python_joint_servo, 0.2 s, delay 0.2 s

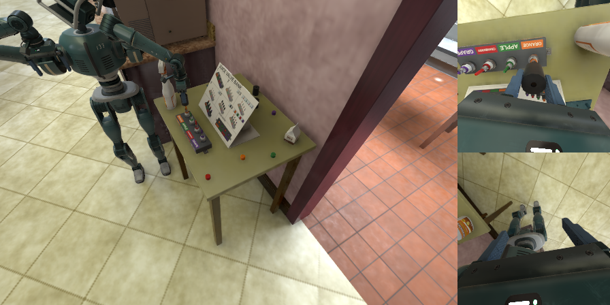R joints 133 43 -85 118 -45 103 -98, 279 -139 360, -1 0 -100, 0 -100 0, 110. L joints 131 -13 128 103 52 61 15, 415 411 168, 0 0 -100, -99 16 0, 42. Torso joints 494. Base. Camera 1412 316 907, -59 21 -78, 33 94 1
right.servo_j([2.318, 0.743, -1.491, 2.056, -0.782, 1.795, -1.710])
right.gripper.move(0.110)
left.servo_j([2.282, -0.229, 2.241, 1.796, 0.906, 1.062, 0.260])
left.gripper.move(0.042)
torso.move(0.494)
base.move(0.000, 0.000, 0.000)

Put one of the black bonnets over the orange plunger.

right.servo_j([2.317, 0.742, -1.491, 2.055, -0.782, 1.795, -1.710])
left.servo_j([2.270, -0.224, 2.249, 1.799, 0.917, 1.046, 0.249])
left.gripper.move(0.037)
